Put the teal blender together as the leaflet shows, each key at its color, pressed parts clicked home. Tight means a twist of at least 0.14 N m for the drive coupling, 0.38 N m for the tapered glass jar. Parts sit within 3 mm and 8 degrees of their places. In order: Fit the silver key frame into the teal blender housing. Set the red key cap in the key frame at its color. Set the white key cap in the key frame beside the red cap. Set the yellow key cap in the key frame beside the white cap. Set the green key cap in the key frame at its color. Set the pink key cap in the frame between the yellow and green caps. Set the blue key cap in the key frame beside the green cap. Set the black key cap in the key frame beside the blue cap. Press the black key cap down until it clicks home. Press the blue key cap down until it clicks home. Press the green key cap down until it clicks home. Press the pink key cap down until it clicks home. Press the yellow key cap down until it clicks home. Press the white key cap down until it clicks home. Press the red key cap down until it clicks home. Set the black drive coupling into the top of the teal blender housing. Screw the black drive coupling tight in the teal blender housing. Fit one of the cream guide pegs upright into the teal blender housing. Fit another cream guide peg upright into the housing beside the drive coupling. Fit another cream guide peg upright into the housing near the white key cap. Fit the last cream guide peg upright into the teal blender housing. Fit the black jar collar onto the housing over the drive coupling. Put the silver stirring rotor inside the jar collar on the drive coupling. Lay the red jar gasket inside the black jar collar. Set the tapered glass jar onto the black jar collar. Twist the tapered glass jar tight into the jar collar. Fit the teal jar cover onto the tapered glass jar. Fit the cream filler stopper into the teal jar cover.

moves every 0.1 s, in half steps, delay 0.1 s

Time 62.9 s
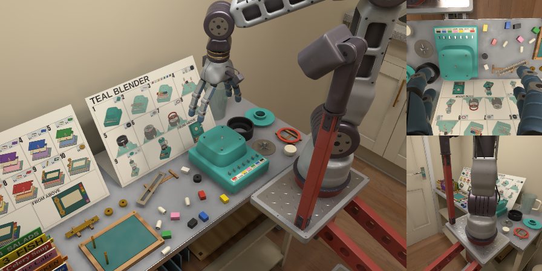C539 R512659481500600500426500433126t518426647i518574647m482574647r482426647e600565469

hold
B496500500
B486500500
B472500500
B458501500
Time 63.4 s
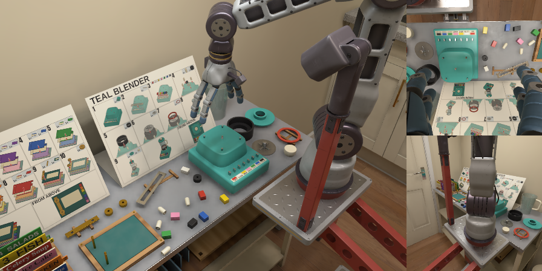C539 R514659478500600500426500433126t518426647i518574647m482574647r482426647e601565467

B447501500
B441500501
B439500501
B440501501
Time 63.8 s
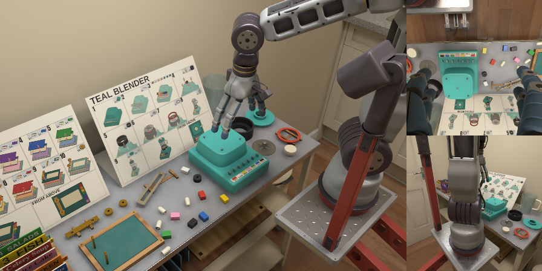C539 R529659461500600500426500433126t518426647i518574647m482574647r482426647e615565452

B444501500
B451500500
B462500500
B475501500
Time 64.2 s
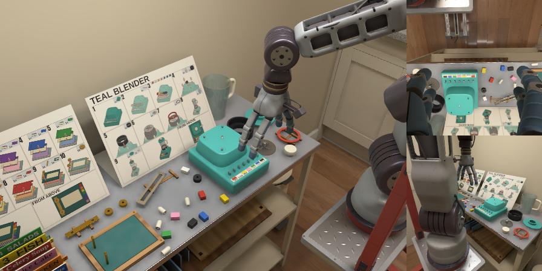C539 R545659444500600500426500433126t518426647i518574647m482574647r482426647e631565434

B489501500
hold
hold
hold
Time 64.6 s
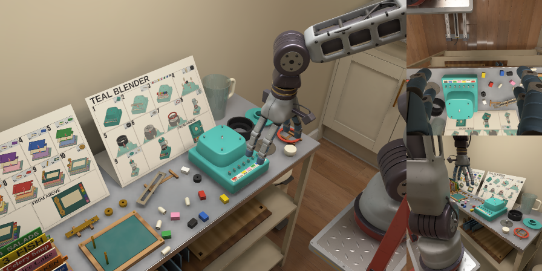C539 R548659440500600500426500433126t518426647i518574647m482574647r482426647e636565428

hold
hold
R500504500
R498516501e499516503
R498532501e499534506
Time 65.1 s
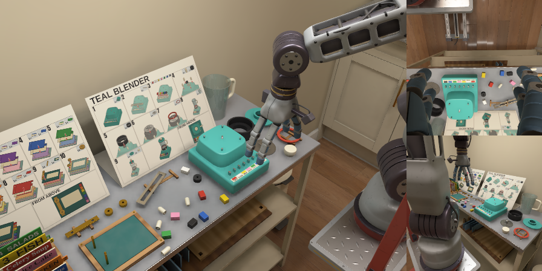C539 R548660440500600500426500433126t518426647i518574647m482574647r482426647e635565429

R498542501e500544507
R502540499e505544507
R502530499e503534505
hold
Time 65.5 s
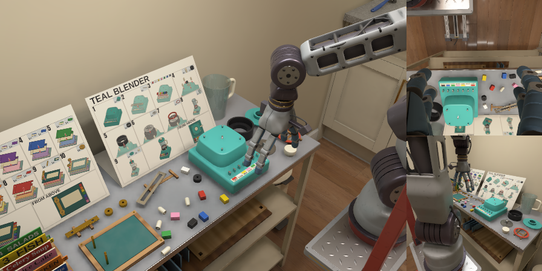C539 R548668440500600500426500433126t518426647i518574647m482574647r482426647e635573430

hold
hold
R500502500
hold
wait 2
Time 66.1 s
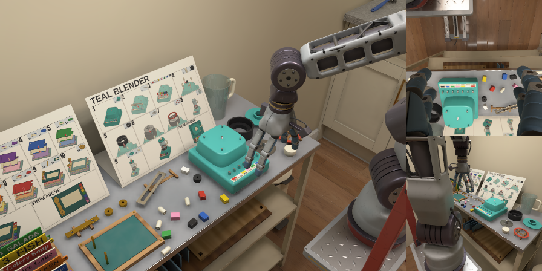C539 R548669440500600500426500433126t518426647i518574647m482574647r482426647e636575430

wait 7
R500490500t500502500i500498500m500498500r500502500
R496478501t500505500i500495500m500495500r500505500
R476478507500506500500t500508500i500492500m500492500r500508500
R453490516500512500500t500510500i500490500m500490500r500510500
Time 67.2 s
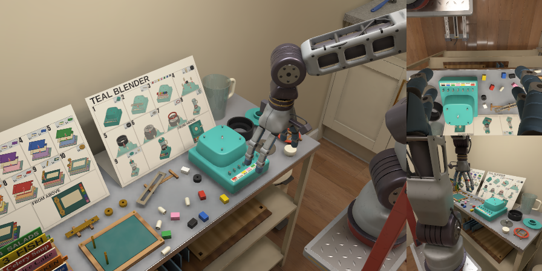C539 R547666440500600500426500433123t518430647i518570647m482570647r482430647e636575430

R439508521498514501500t500510500i500490500m500490500r500510500
R433520522498518501500t500507500i500490500m500490500r500510500
R432528521498520501500t500505500i500490500m500490500r500510500
R433532520499522503500t500505500i500489500m500489500r500511500
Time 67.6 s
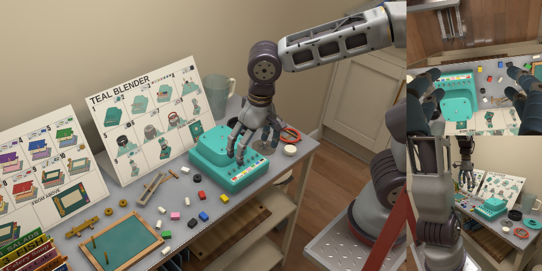C539 R533668445500600499418499443099t518442647i518557647m482557647r482443647e624575432

R436534520499524503500t500506500i500489500m500489500r500511500
R434534521499524503500t500507500i500489496m500489496r500511496
R436534520498526501500t500508500i500489491m500489491r500511491
R436536520498526501500t500508498i500490487m500490487r500510487
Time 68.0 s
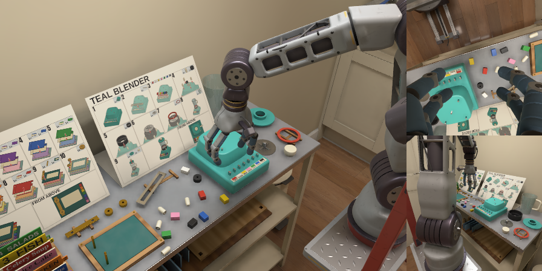C539 R518676449499600498408498460073t518451647i518540643m482540643r482460643e604578435

R438538519499528503500t500509495i500491488m500491488r500509488
R438538519499528503500t500509491i500491492m500491492r500509492
R438538519498528501500t500509489i500496497m500496497r500504497
R439538521498528501500t500509489i500497499m500497499r500503499
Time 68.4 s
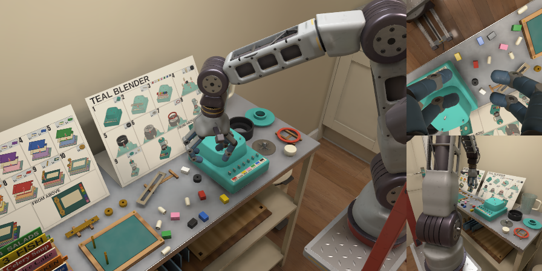C539 R506683453498600497403497478051t518462640i518530631m482530631r482470631e593582438

R440538519497528502500t500509493i500496500m500496500r500504500
R440540519497528502500t500508497
R438540519498528501500t500499503i500495498m500495498r500505498
R439540518499528503500t500505499i500485493m500485493r500515493
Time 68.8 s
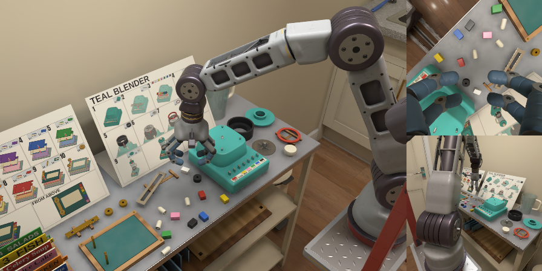C539 R492692457497600496400497499037t518473631i518526631m482526631r482474631e579589441

R440542519498526501500t500497498i500499500m500499500r500501500
R440544519498524501500t500501498i500504502m500504502r500496502
R442546518498524501500t500502499i500505503m500505503r500495503
R444544517498522501500t500503500i500504501m500504501r500496501
